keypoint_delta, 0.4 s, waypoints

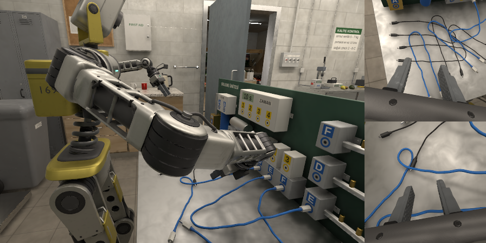R 132 353 564, -35 75 57, 85 0 52, 39. L -88 159 1107, 57 81 -13, -22 0 -98, 46. Base. Camera 445, 0 29 96, 100 -1 0

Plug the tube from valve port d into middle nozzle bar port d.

R493502499466499423425500464 L500500500 B500500500
